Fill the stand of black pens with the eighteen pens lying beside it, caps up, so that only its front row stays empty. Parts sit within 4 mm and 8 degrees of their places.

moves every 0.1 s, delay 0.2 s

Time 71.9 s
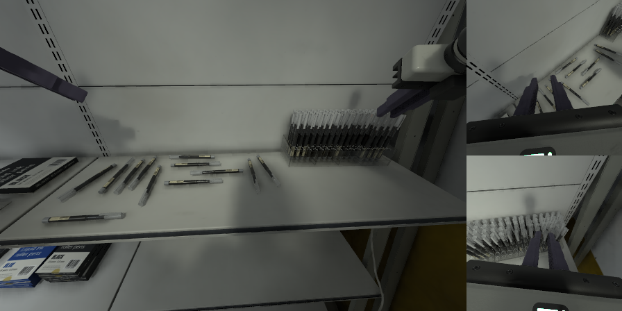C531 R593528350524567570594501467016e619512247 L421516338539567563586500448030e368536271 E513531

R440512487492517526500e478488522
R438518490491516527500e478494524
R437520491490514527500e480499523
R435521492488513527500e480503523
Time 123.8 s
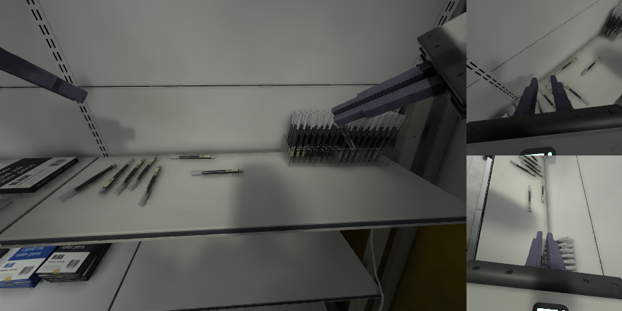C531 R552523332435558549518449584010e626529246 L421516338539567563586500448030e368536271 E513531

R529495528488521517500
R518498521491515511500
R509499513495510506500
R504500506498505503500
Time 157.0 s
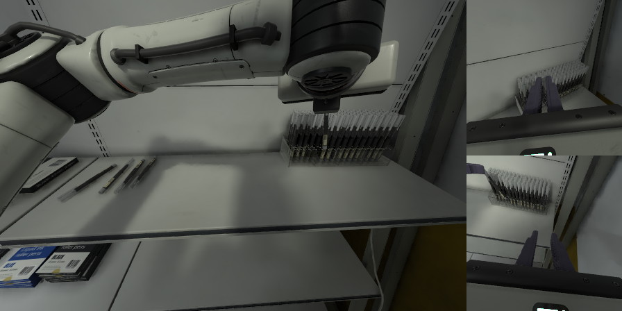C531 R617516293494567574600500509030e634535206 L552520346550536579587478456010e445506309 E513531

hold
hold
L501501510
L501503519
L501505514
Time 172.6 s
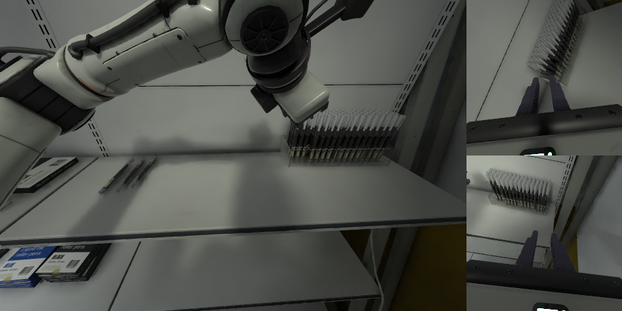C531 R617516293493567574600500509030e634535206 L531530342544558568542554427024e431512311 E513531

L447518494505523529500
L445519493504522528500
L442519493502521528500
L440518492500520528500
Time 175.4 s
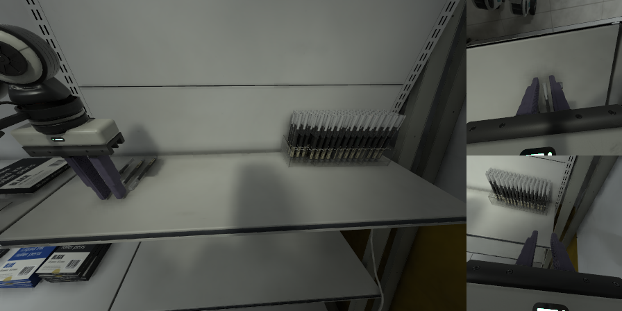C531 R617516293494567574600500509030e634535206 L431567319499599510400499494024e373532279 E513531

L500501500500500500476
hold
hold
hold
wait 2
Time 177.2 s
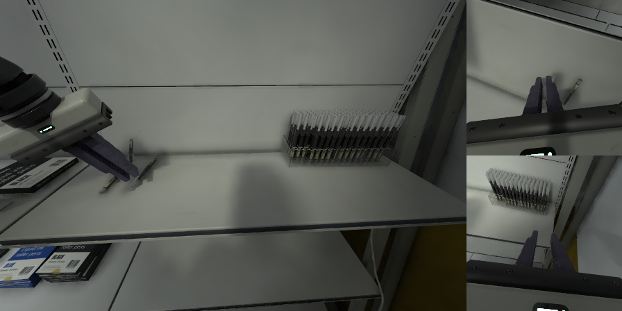C531 R617516293494567574600500509030e634535206 L444554325524588540418540460010e369533273 E513531

L561470516504488473500
L563471515502489474500
L564472514500490474500
L564473512498491474500
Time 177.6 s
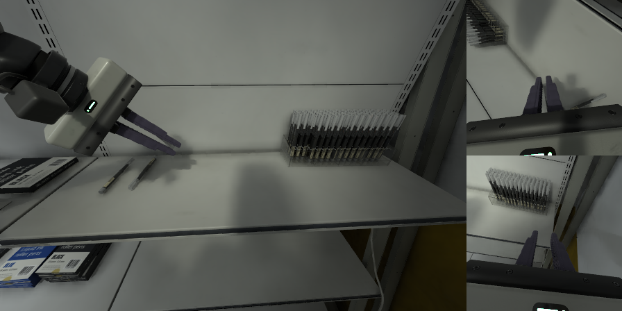C531 R617516293494567574600500509030e634535206 L470541332546570554451571449010e373528278 E513531

L564474511496491474500e529483528
L564475510494490473500e533481527
L563477509493490473500
L561479507491490472500
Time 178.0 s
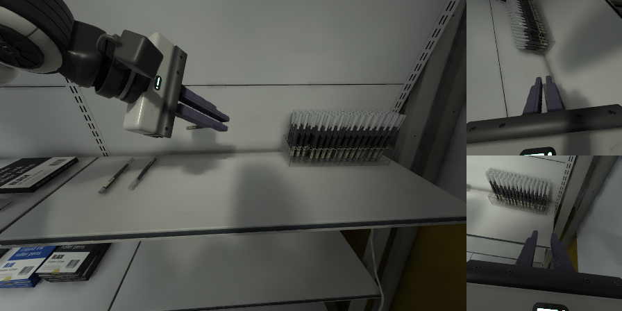C531 R617516293494567574600500509030e634535206 L498529337561552560489580441010e385521291 E513531

L559481507488489471500
L556484507485487471500
L553487507482486471500
L549490507479485470500
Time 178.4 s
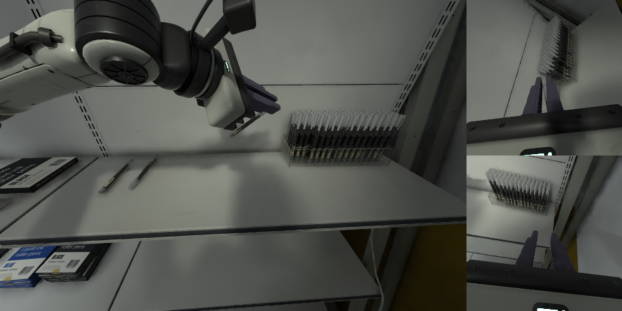C531 R617516293494567574600500508030e634535206 L524520340569535563531564430010e403516303 E513531

L542495509477484471500
L532501511477484475500e545506511
L522505513479486480500e534505506
L511505512485490486500
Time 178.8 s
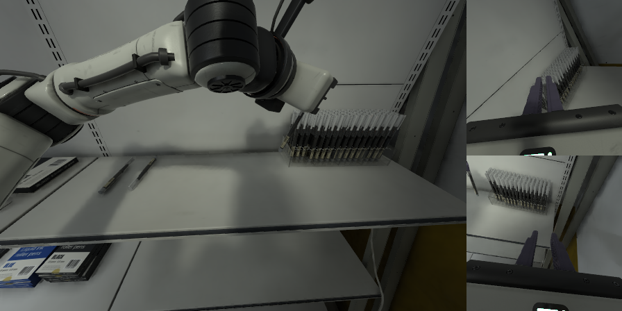C531 R617516293494567574600500508030e634535206 L544517344567527569567519428010e426517313 E513531

L504505510491494492500
L500503506496497497500
L500501501499499499500
hold
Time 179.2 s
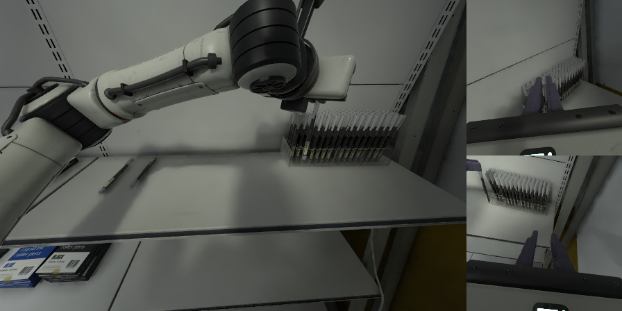C531 R617516293494567574600500509030e634535206 L549519349562530572577492437010e436520315 E513531

hold
hold
L496497500506499494500
L493493499511499487500
L491493499513499484500
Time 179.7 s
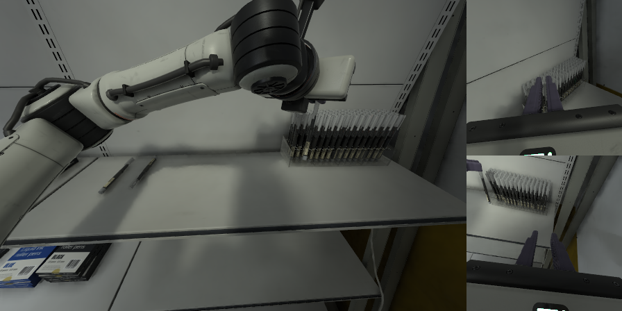C531 R617516293494567574600500509030e634535206 L549519349562530573578491437010e436520315 E513531

L491495499514498484500
L492498498514498484500
L493499499513498485500
L496502508508499491500e497518501
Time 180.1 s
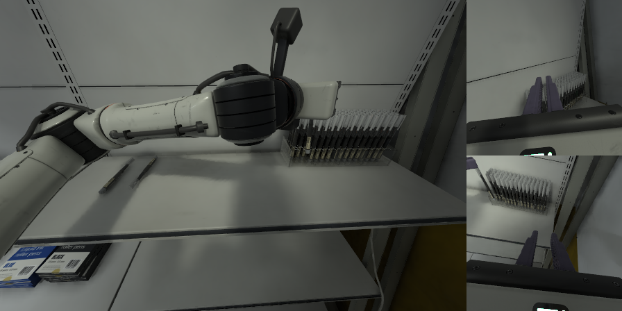C531 R617516293494567574600500509030e634535206 L545516348564502577577487437010e432530317 E513531

L501504515
L502504512
L500505505
L498504500
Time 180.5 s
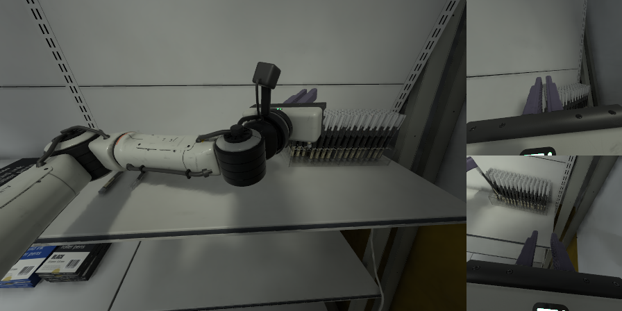C531 R617516293494567574600500509030e634535206 L544517351562484577575483436010e430539318 E513531

L498502499
L500501500499499503500
L504501502498499507500
L513500505496500511500
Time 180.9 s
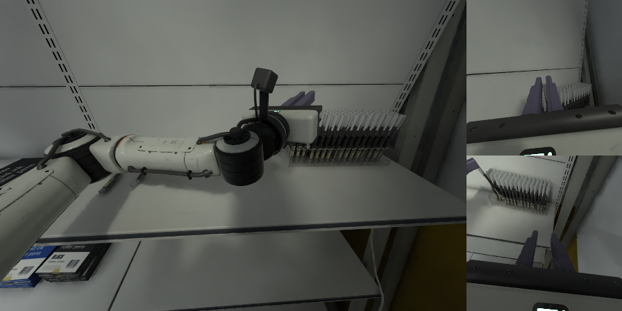C531 R617516293494567574600500509030e634535206 L543518352562484577575483436010e429540318 E513531

L520501506495500515500
L521504505496500516500e518471497
L518509503497500514500
L510513501498500508500
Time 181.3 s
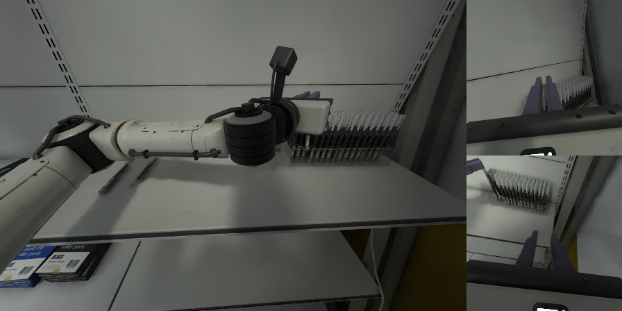C531 R617516293494567574600500509030e634535206 L548519354563498578578492437010e434532317 E513531

L502515500
L499513501
L499510501
L500506500
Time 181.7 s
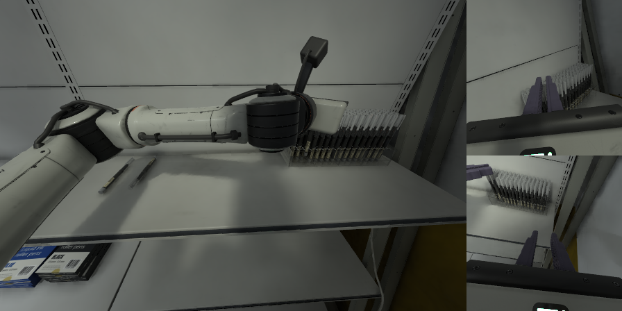C531 R617516293494567574600500509030e634535206 L553524355562509578578500438010e438528317 E513531

hold
hold
hold
L500499499500500500510
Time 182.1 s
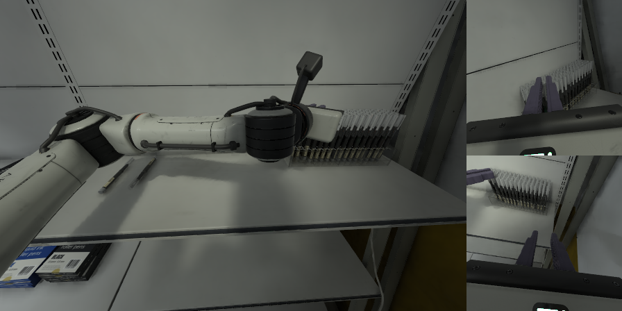C531 R617516293494567574600500509030e634535206 L553527355562508578578500438010e438530317 E513531

L500499500500500500507
L500500500
hold
hold
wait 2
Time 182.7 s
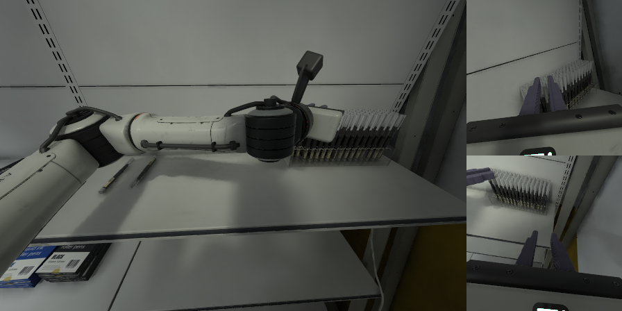C531 R617516293494567574600500509030e634535206 L553527355562508578578500438017e438530317 E513531

hold
L493498492
L486497483501501503500e488491498
L482496480509504513500e479480495
L480496482518507525507e471472491
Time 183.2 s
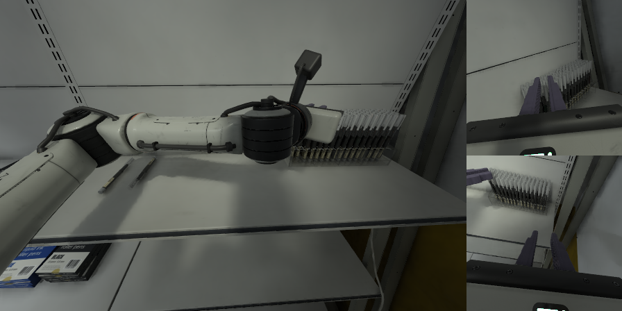C531 R617516293494567574600500509030e634535206 L551526352562509578578501437017e437530317 E513531

L476498486521509533500e465466485
L472501490521510537500e462464480
L468503493519510539500e463464475
L464504496517509539500e466466472
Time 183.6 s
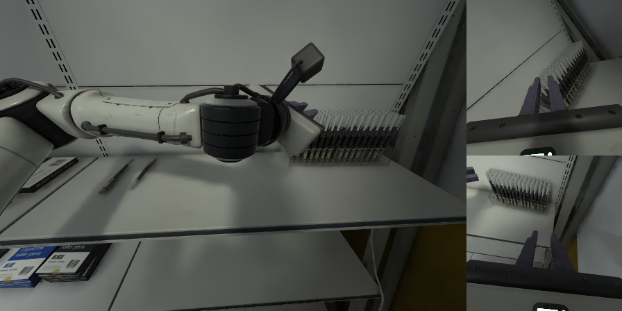C531 R617516293494567574600500509030e634535206 L541525345566514573561546436017e425519313 E513531

L460506498515508540500
L456508499513507540500
L452509499510506540500
L448511499508505540500
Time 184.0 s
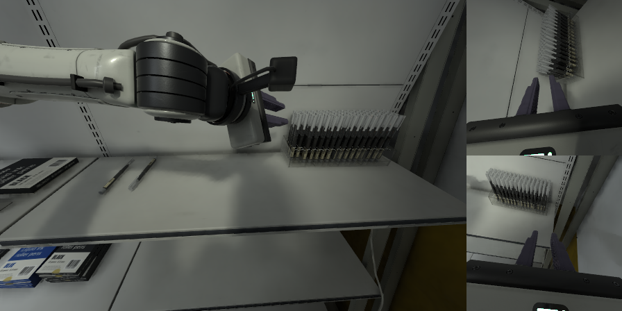C531 R617516293494567574600500509030e634535206 L525528343561535571513584447024e410505301 E513531

L444513498505504539500
L441514497502504538500e486492481
L438516495498505537500e486495483
L436517492495505535500e485500486
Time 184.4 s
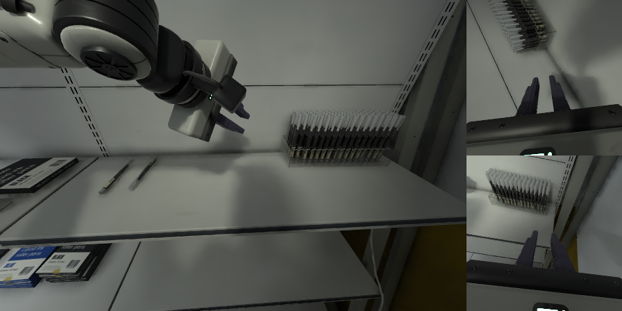C531 R617516293494567574600500509030e634535206 L501532342540557572459581458024e400499291 E513531

L434518489492506532500e483505488
L434520486488507529500e481510490
L435522483485510526500e479515490
L438523480482513523500
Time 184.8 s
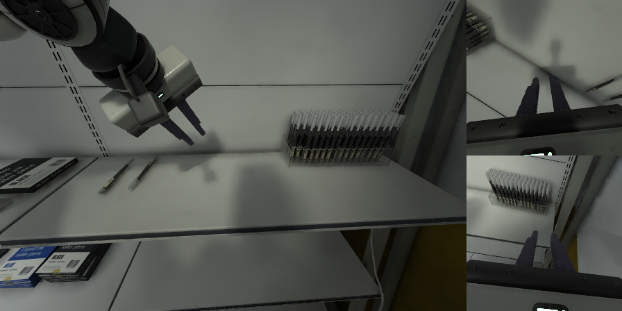C531 R617516293494567574600500509030e634535206 L473540338513577563422547459024e392499284 E513531

L442525478479516520500
L447526477477519516500
L458525479477521510500
L471522483479521505500
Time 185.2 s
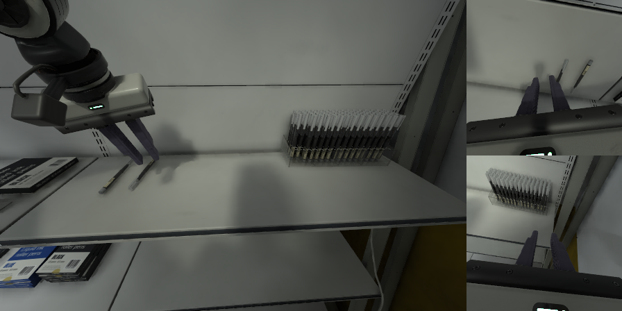C531 R617516293494567574600500509030e634535206 L448550329498592538405510472024e382508280 E513531

L484516489485516502500
L494510495491510501500
L499504498496504501500
hold
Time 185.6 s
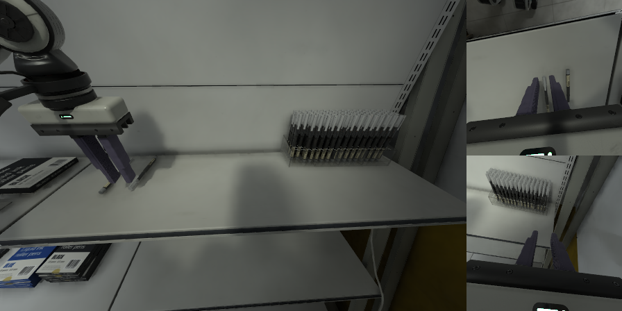C531 R617516293494567574600500509030e634535206 L437558323500599513400500498024e376517278 E513531

L500500500500500500500
hold
hold
L500509501e499500498
